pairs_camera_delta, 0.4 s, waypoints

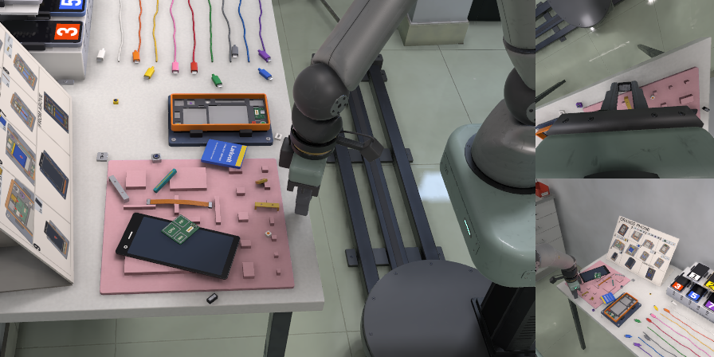R 57 34 1196, -7 69 73, -23 70 -68, 24. Camera 918, 8 -69 -72

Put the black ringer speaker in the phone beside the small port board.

position x=-14 y=-56 z=+15 rotation rx=-0.5 ry=+14.0 rz=+10.1 grip=-1
